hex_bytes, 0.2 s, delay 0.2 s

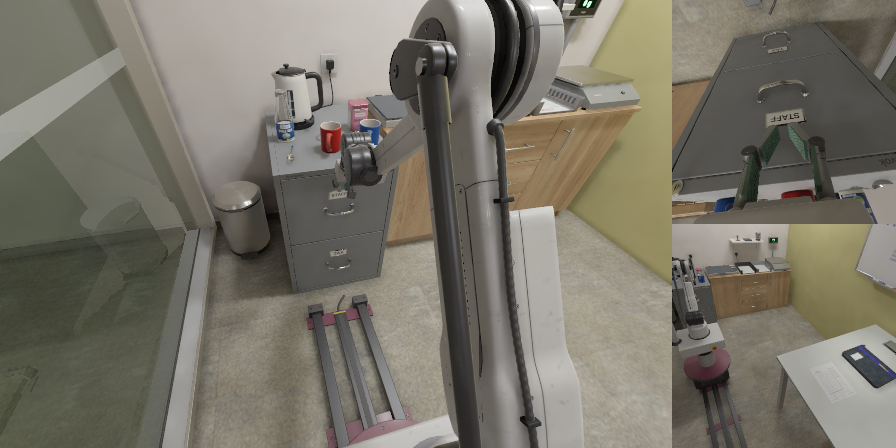R 25 563 816, -12 87 49, -97 0 -23, 15. Base. Head -14 42. Camera 856, 0 67 74, 100 0 0

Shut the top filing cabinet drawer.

8D67F86C68008008006E8800800800800800
